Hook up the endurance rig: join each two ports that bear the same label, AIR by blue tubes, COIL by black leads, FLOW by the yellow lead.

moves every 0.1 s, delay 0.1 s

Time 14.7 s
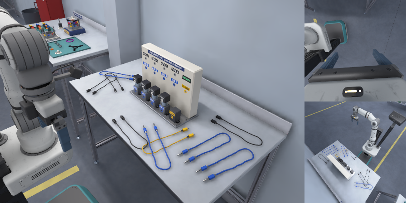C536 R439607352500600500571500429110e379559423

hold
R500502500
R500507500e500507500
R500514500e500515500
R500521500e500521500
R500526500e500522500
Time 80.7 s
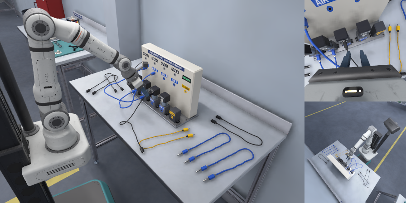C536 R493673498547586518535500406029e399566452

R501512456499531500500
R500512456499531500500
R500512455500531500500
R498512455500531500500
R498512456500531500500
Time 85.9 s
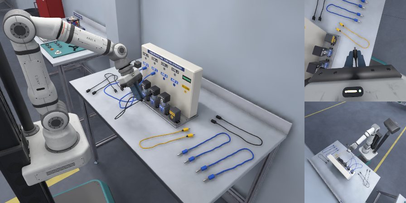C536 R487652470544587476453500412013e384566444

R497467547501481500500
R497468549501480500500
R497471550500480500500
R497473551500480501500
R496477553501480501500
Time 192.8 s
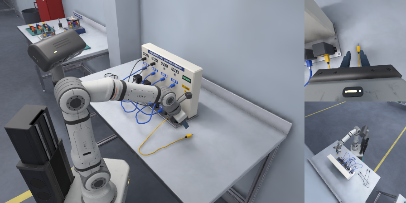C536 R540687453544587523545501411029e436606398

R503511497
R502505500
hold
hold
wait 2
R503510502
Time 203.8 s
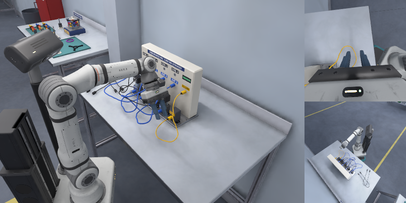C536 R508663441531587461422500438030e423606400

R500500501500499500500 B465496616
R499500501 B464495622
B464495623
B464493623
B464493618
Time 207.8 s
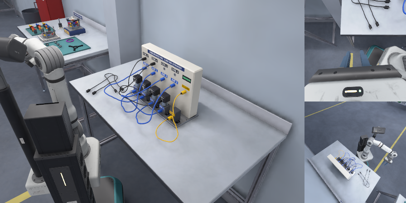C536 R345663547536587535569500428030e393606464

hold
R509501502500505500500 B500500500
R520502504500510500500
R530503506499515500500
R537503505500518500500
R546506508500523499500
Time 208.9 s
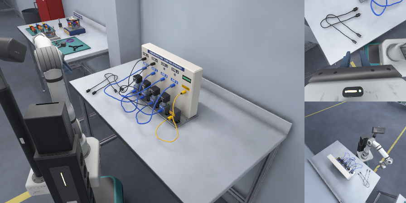C536 R383669553549587504509500400030e391606468

R557516509500531499500
R556518508500531499500
R555520508500531499500
R554521508500531499500
R552522508501530499500
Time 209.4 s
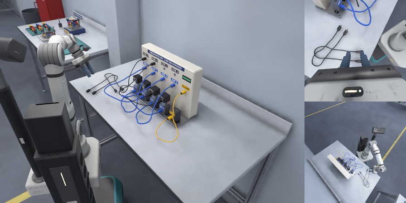C536 R409677557545587479459499409030e391607479

R549522507501529499500
R542519506500525499500
R535517506500521500500
R526513504500516500500
R520510502500511500500
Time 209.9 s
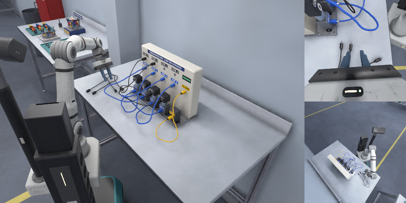C536 R433688561530587460421499439030e398611496

R511507501500506499500
R505504499
hold
hold
hold
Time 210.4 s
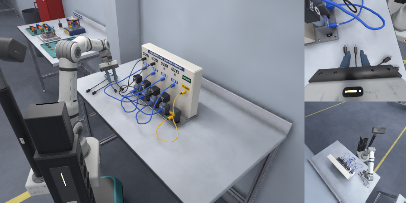C536 R438691561526586457415500448030e401612500

R501510497500501500500
R503520494501503500500
R504524493500504501500
R503521494500503500500
R503517496500502500500
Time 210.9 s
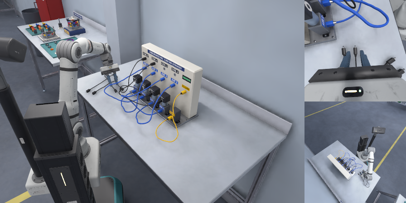C536 R439698559525587457413500450030e402613501

R502513497
R501511498
R501510498
R501506499
hold
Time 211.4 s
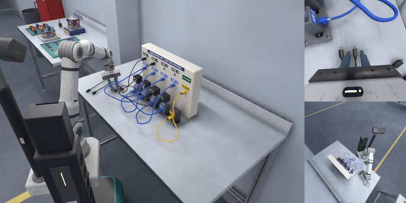C536 R440705558524587456412500452030e403614503

R500501500500500500471
hold
hold
hold
hold
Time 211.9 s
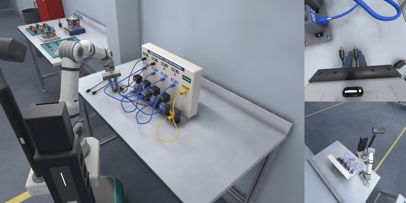C536 R441705558524587456412500452014e403614503

hold
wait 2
R499491499
R499479500
R497464503499497499500
R495455506497492498500
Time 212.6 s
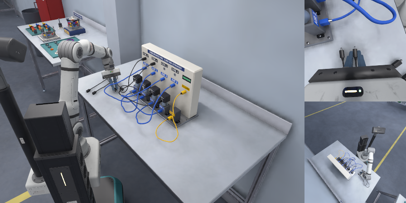C536 R440700558524587456412500452013e402613500

R490451511495486496500
R487451515493481495500
R485452519492478494500
R486451520492477493500
R487451520493477492500
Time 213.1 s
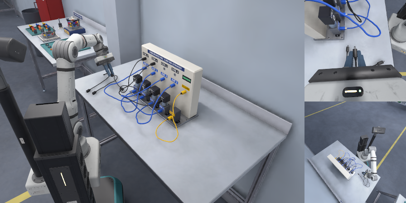C536 R435677564541580457428500431013e397612498

R488450520494477491500
R489450521495477491500
R490450521496477490500
R491450521496477490500
R491449521497476490500
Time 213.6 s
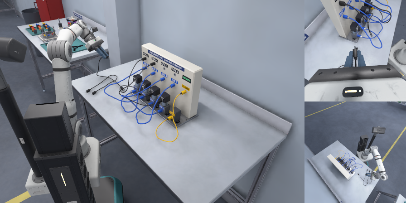C536 R429651575568568472462500407013e391611497

R492449522498476490500
R493448521499477489500
R495448522500477489500
R496448522501477489500
R497448521502477489500
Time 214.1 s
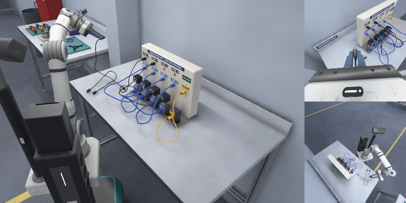C536 R424624586585553503503500400013e388610493

R497448521502476490500
R498447521503476490500
R499447521504477490500
R500447520505477491500
R501449520506477491500
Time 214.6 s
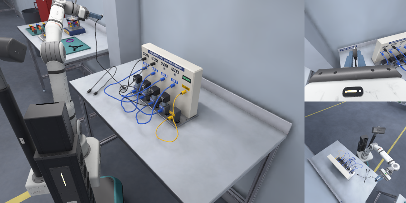C536 R423597597584537541544500410013e389608487

R502454516506480493500
R502461514505484494500
R502469511504487496500
R502477508504490497500
R501486504503494498500
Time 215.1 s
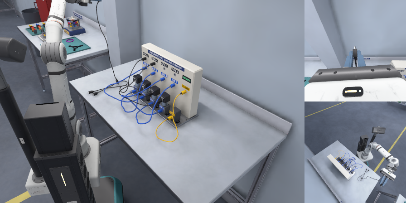C536 R424573605568522570572500430013e391607484

hold
hold
hold
hold
hold
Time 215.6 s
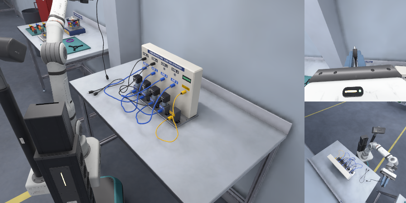C536 R424571606566519573574500433013e391607483

hold
hold
hold
hold
hold
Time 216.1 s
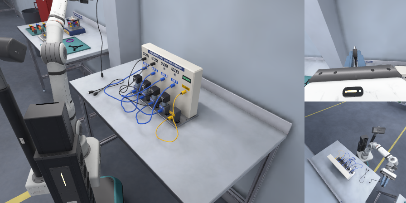C536 R424571606566520573574500433013e391607484

hold
hold
hold
hold
R504509496498500501500
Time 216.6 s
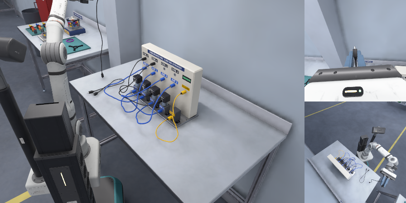C536 R424571606566520573574500433013e391607484

R508521492496500503500
R514533485494501505500
R518542480492502507500
R521547476491503509500
R522547473491503509500
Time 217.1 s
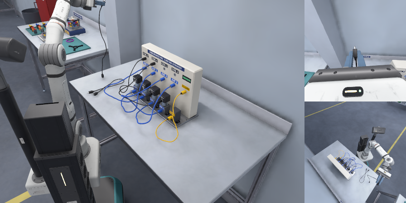C536 R429584601565529570573500432013e392606475

R523546470490502509500
R523544467490502509500
R524542465491503510500
R524540464491503510500
R525538462490503510500
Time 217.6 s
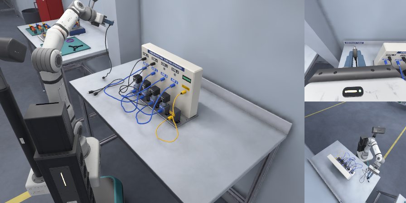C536 R443610583561552560570500429013e391606459

R525536461490502509500
R525535460491502509500
R525533458492503509500
R525531457491503509500
R525530457491503509500
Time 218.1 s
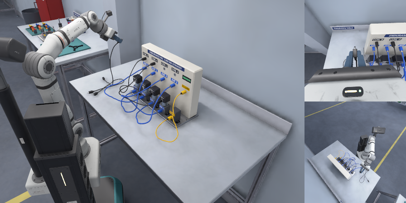C536 R455626564554568549568500426013e387607452

R525529457491503510500
R524530457492503509500
R522535461493502508500
R519542467494502506500
R515548475495502505500
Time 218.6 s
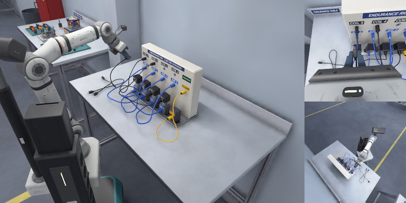C536 R468645541542583536564500423013e380607453

R511552482497502504500
R507555488498501502500
R505554492498501501500
R506547491
R509537488
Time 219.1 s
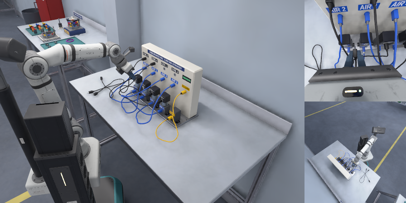C536 R473673533539587531562500422013e381607455

R512522482
R514510480500501500500
R511503485
R507501493
R504500498
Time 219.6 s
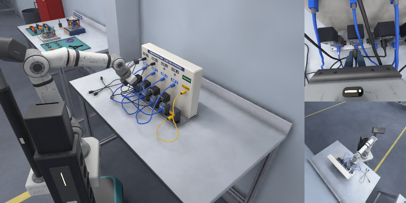C536 R479681525539587530562500421013e381607457

hold
R501499501
hold
hold
hold
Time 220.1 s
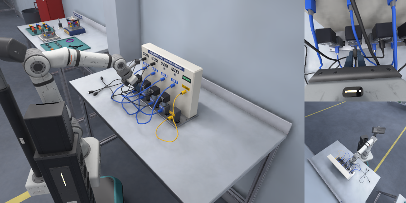C536 R480681525539587530561500421013e381607458

hold
hold
hold
R502500501
R504500503501500499500
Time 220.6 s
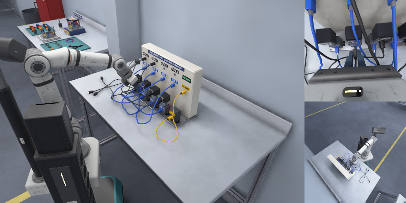C536 R480681525539587530561500421013e382607458

R505500504
R504499504
R505499504
R505500504
R504501503
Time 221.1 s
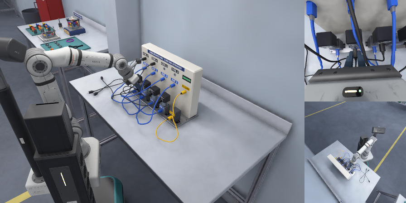C536 R482681527540586531561500421013e384606460

hold
hold
R506499505
R510499508
R511499509
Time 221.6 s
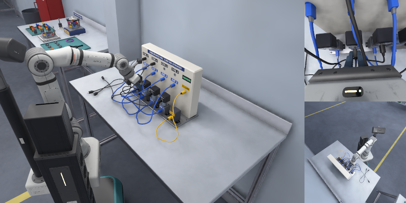C536 R483681528539587530561500421013e386606461

R512499510
R511499509
R512499510
hold
R512499509
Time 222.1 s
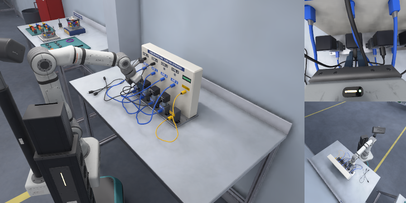C536 R484681528538588529562500421013e388606462

R507500506
R502500502
R501500501
R500499500
R499499500
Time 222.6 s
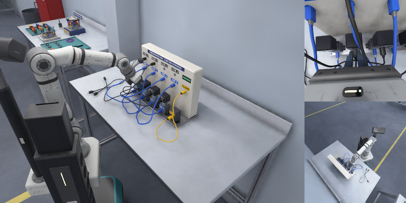C536 R484681529540587531561500421013e386606461

hold
hold
R499499500501500500517
hold
hold
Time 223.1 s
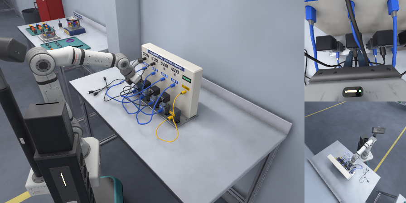C536 R484681529540586531561500421020e385606461

R499498499500499500500
R496490496
R491481493500498500500
R483472493500497500500
R477468497500497500500
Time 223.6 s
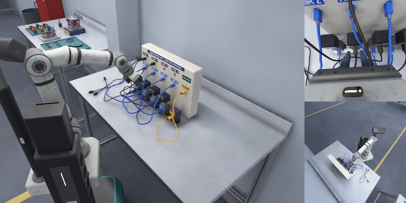C536 R480674526539586532564500423030e380607457

R469469509500496500500
R463475522500494500500
R458479537500489500500
R456482547500484500500
R458488556500478501500
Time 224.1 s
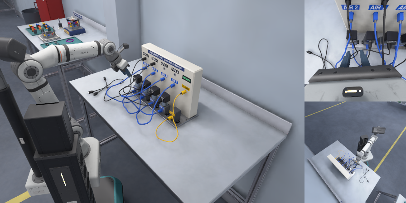C536 R463662537535586537573500431030e376608450

R460496560500474501500
R461507561500471501500
R459516560500470500500
R459525556501470500500
R459532552501470501500
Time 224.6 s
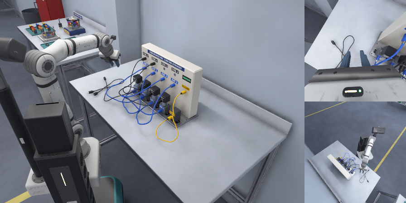C536 R439665569512587549597499477030e389606459

R460539546500470501500
R462543542500471501500
R467541535501475500500
R473537527501479500500
R480529519501485500500
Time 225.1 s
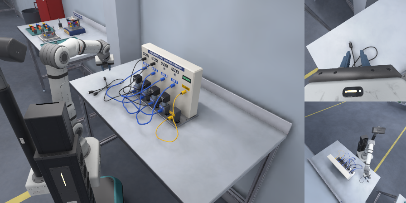C536 R421685589489587549597499523030e397606477

R487521513500490501500
R492512507500494501500
R497506504
hold
hold
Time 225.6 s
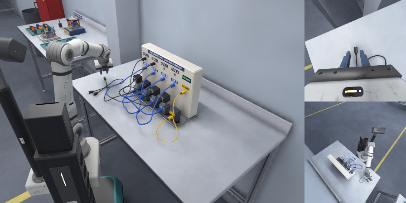C536 R417691593483587547594500533030e398607483

hold
R499510503500501500500
R498520506
R498524508500501500500
R499522506
R499517504500501500500
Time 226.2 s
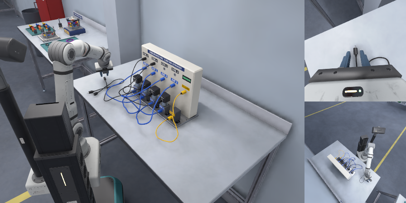C536 R417698595484587547595500532030e399608486

R499514503
R499511503
R499510502
R499506501
R500502500
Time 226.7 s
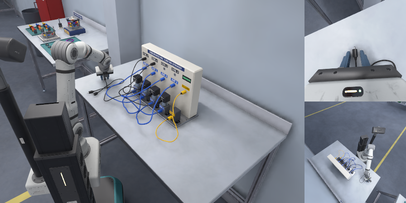C536 R416705597484587548595500531030e401609491

hold
R500501500500500500470
hold
hold
hold
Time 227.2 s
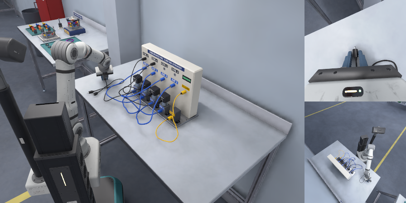C536 R416705597484586548595500531016e401609491

hold
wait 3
R500491501500501500500
R501479500500502500500
R503463496500504499500
R507454490500506500500
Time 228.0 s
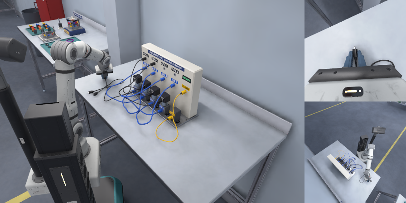C536 R416701597485586548595500530015e400609489

R512450483500509500500
R516453477500511500500
R518454474500511500500
R520455472499511500500
R520456471499511500500
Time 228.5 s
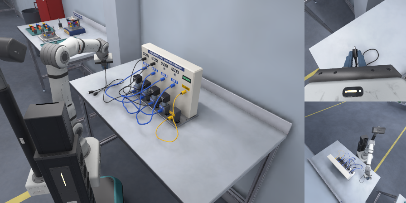C536 R423677588493586550599500514015e395606473

R520458470500512500500
R521459469500512500500
R522460468500511500500
R523461466500511499500
R524464464499512499500
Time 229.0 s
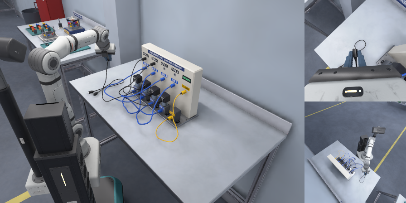C536 R435653570504586550600500492015e388606457

R525467462499512500500
R526470461500512500500
R527475458500512500500
R528479456500512500500
R531485456499511500500
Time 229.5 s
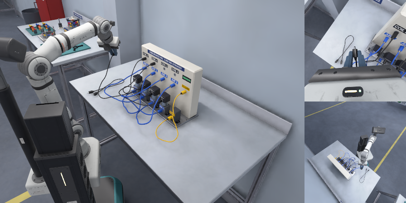C536 R448637549515586548596500471015e380607451

R534489457499511500500
R538494458499512500500
R541497460500512499500
R544500463500512499500
R546503466499512500500
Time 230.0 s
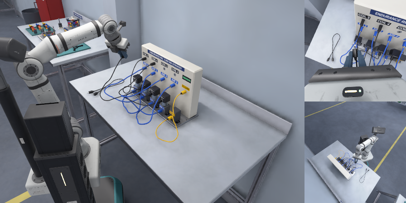C536 R467633527524586545588500452015e376607456

R549506468499512500500
R550508470499512500500
R551509472500512499500
R551511474500511499500
R552512476500511499500
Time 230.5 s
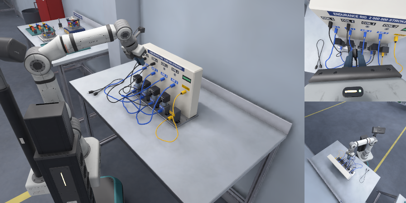C536 R492636511533586538575500434015e387606464

R552514478500511500500
R549517485500510500500
R542521492499508500500
R533521500499506499500
R524519504500504499500
